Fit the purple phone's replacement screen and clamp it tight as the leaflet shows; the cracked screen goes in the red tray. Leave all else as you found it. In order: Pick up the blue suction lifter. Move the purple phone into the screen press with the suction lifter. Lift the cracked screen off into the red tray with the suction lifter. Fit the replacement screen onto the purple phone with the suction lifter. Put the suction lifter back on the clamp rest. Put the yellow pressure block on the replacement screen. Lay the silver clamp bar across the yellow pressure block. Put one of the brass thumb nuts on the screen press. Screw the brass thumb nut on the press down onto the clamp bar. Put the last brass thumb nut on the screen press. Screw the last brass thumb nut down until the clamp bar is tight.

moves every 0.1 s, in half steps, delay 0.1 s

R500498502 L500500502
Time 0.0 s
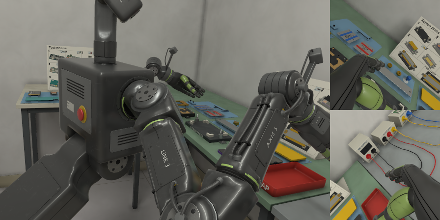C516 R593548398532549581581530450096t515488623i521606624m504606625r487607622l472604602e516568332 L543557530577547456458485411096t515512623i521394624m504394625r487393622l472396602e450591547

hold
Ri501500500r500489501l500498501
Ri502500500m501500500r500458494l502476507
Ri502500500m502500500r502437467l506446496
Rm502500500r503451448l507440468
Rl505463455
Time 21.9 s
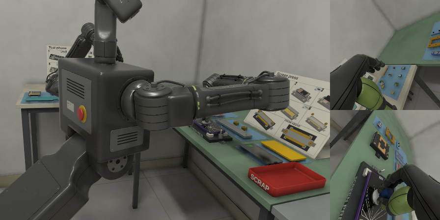C516 R552585525524595517481488597004t516536624i524555625m506556625r490543556l478542551e574531423 L442541583515594530460534415096t515512623i521394624m504394625r487393622l472396602e383567550

R502504498494500510500
R504504500496500510500
R502504500496500508500
R502506500498500506500
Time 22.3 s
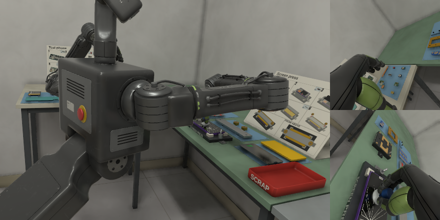C516 R553587525518597514482490598004t516536624i524555625m506556625r490543556l478542551e574532424 L442541583515594530460534415096t515512623i521394624m504394625r487393622l472396602e383567550

R500506500
R500502498t499517494
hold
hold
R500494498
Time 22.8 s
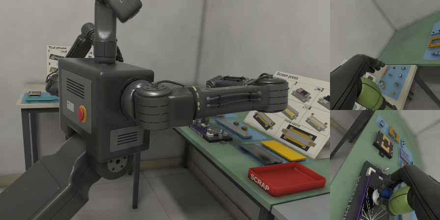C516 R553588525517598514482490598004t516536624i524555625m506556625r490543556l478542551e574533424 L442541583515594530460534415096t515512623i521394624m504394625r487393622l472396602e383567550

R500494500
R500494502
R498496502
R498496502
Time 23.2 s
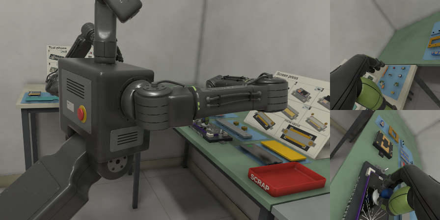C516 R553588526517598513482490598004t516535624i524555625m506556625r490543556l478542551e574533425 L442541583515594530460534415096t515512623i521394624m504394625r487393622l472396602e383567550

hold
hold
R498496502
R498496504
hold
Ri499494497m499492496
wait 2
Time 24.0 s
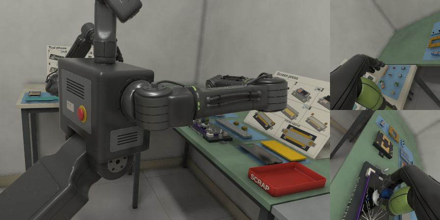C516 R553588526517598513482490598004t515535624i524553624m505555625r490543556l478542551e574533425 L442541583515594531460534415096t515512623i521394624m504394625r487393622l472396602e383567550

hold
hold
hold
R498496506
Ri499496499
hold
hold
R498496506
R498496508
hold
hold
hold
R496496508
hold
Rt501520493m500494497
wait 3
R496496510
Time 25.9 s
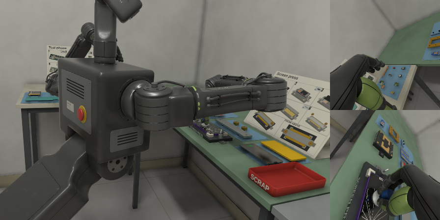C516 R552588526517598512482491598004t515534624i523553624m505554625r490543556l478542551e573533426 L442541583515594531460534415096t515512623i521394624m504394625r487393622l472396602e383567550

hold
hold
hold
Ri498494498m500491496
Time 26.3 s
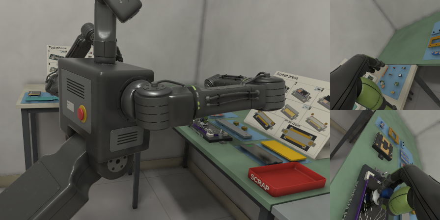C516 R552588528517598513482490598004t515536624i524555625m505556625r490543556l478542551e573533427 L442541583515594530460534415096t515512623i521394624m504394625r487393622l472396602e383567550

hold
hold
hold
R502500496
hold
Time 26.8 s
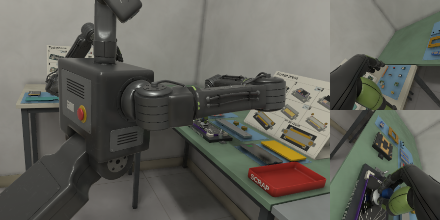C516 R552588528517598514482490598004t515536624i523555625m505556625r490543556l478542551e573533426 L442541583515594530460534415096t515512623i521394624m504394625r487393622l472396602e383567550

hold
hold
R500498500
hold
hold
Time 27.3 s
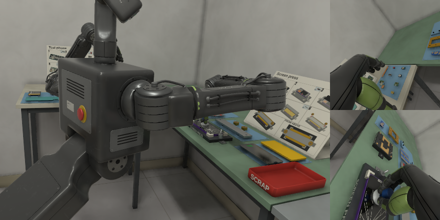C516 R552588528517598514482490598004t515536624i523555625m505556625r490543556l478542551e573533426 L442541583515594530460534415096t515512623i521394624m504394625r487393622l472396602e383567550

hold
hold
hold
R498498500
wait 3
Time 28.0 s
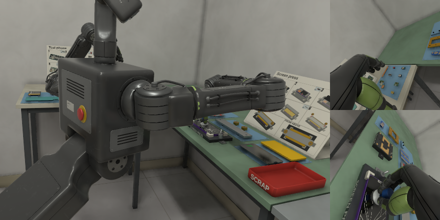C516 R552588528517598513482490598004t515536624i523555625m505556625r490543556l478542551e573533427 L442541583515594530460534415096t515512623i521394624m504394625r487393622l472396602e383567550

R500498500
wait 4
R500498500
hold
hold
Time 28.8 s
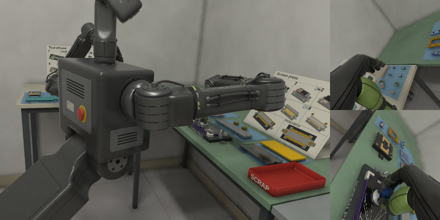C516 R552588528517598514482490598004t515536624i523555625m505556625r490543556l478542551e573533427 L442541583515594530460534415096t515512623i521394624m504394625r487393622l472396602e383567550

hold
R500498498
R498498500
hold
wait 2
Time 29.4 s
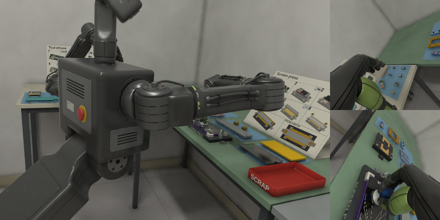C516 R551588529517598513482490598004t515536624i523555625m505556625r490543556l478542551e573533428 L442541583515594530460534415096t515512623i521394624m504394625r487393622l472396602e383567550

hold
R500498500
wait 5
R500498500
hold
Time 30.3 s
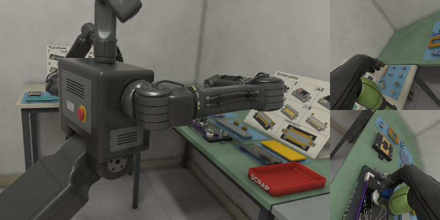C516 R551588529517598514482490598004t515536624i523555625m505556625r490543556l478542551e573533428 L442541583515594530460534415096t515512623i521394624m504394625r487393622l472396602e383567550

Ri499492497
hold
hold
hold
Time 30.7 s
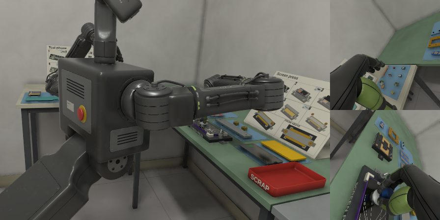C516 R551588529517598513482490598004t515536624i524555625m505556625r490543556l478542551e573533428 L442541583515594530460534415096t515512623i521394624m504394625r487393622l472396602e383567550

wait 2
R502498494
R504498490
R505498486
R505498486
R503498486
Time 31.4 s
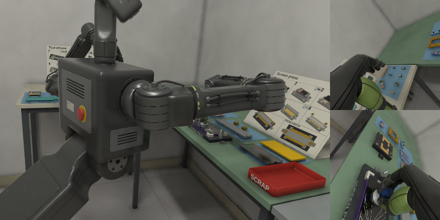C516 R552588527517598514482490598004t515536624i524555625m505556625r490543556l478542551e573533426 L442541583515594530460534415096t515512623i521394624m504394625r487393622l472396602e383567550

R503498488
R504498492t502518493m500490495
hold
hold
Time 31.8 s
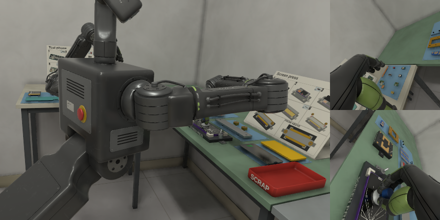C516 R553588525517598514482490598004t515536624i524555625m506556625r490543556l478542551e574533424 L442541583515594530460534415096t515512623i521394624m504394625r487393622l472396602e383567550

R502494492
R503490484502498502500
R507490472e506490468
R512494463
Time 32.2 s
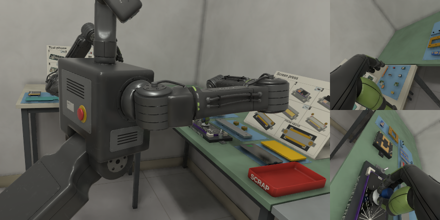C516 R553587524516598515481489598004t516536624i524555625m506556625r490543556l478542551e575533421 L442541583515594530460534415096t515512623i521394624m504394625r487393622l472396602e383567550

R512500465
R509506476
R503510486
R502512494
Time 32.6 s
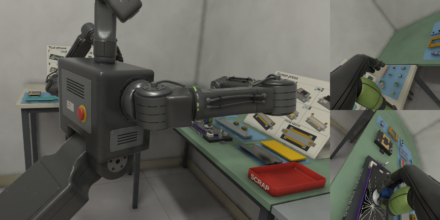C516 R555587517516598515481488598004t516536624i524555625m506556625r490543556l478542551e576533415 L442541583515594531460534415096t515512623i521394624m504394625r487393622l472396602e383567550

hold
hold
R500500500
R500496500
R500494498
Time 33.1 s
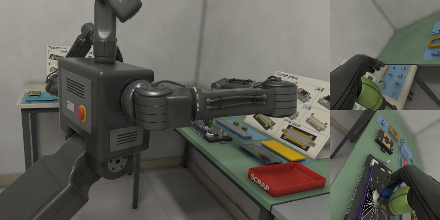C516 R555588517516598514481489598004t516536624i524555625m506556625r490543556l478542551e576533415 L442541583515594530460534415096t515512623i521394624m504394625r487393622l472396602e383567550

R500492498
hold
hold
R500494498
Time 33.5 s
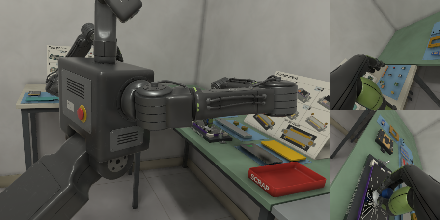C516 R555588517516598514481489598004t516536624i524555625m506556625r490543556l478542551e576533415 L442541583515594530460534415096t515512623i521394624m504394625r487393622l472396602e383567550

hold
hold
hold
Lt511493502i500495498m500498500
Lt543468499i502485493m500490498r500495498l499499499
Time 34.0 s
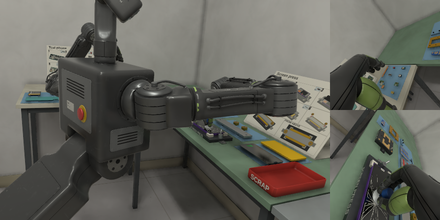C516 R555587517516598514481489598004t516536624i524555625m506556625r490543556l478542551e576533415 L442541583515594530460534415096t515512623i521394624m504394625r487393622l472396602e383567550

Lt559437483i504470481m500476494r498486495l496494496
Lt543416463i505472479m500462483r496472485l492487490
Lt499416453i504478479m500466480r496471481l491485487
Lt482447468i502488487m501484488l492488488
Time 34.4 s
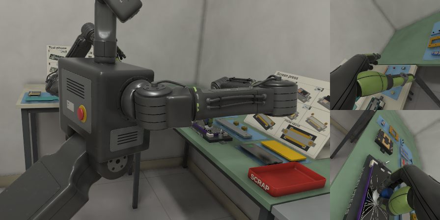C516 R555587517516598514481489598004t516536624i524555625m506556625r490543556l478542551e576533415 L442541583515594530460534415060t580437599i525365606m504360614r485371611l466388597e383567550

Lt485477485i501496496m501493493r499493494
Lt492494497m500502502
Lt494503507i501509509m500534519r501520514l499501500
Lt489512514i502516514m500589511r504567518l504533515
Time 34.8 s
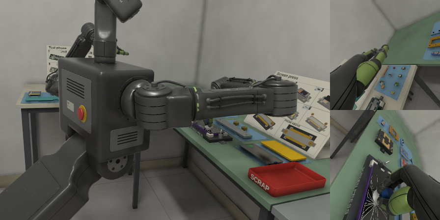C516 R555587517516598514481489598004t516536624i524555625m506556625r490543556l478542551e576533415 L442541583515594530460534415029t560400577i527359600m504352607r483359602l461381590e383567550

Lt482518516i502526518m501603466r506598484l513572500
Lt478517510i502517511m501567439r505577443l516575465
Lt484510506i501511506r503533443l507543450
Lt492504501i500508503l506509468
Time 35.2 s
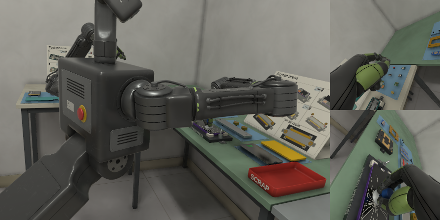C516 R555587517516598514481489598004t516536624i524555625m506556625r490543556l478542551e576533415 L442541583515594530460534415000t537418594i529384619m505460574r490464575l473463577e383567550

Lt499503501i499506502m500500495r500499492
Rt502518493i497492497 Lt500502499m500500498l501499496
L508502494500504500500l500500498
L517508489500508500500r500500499l500500498e496504496
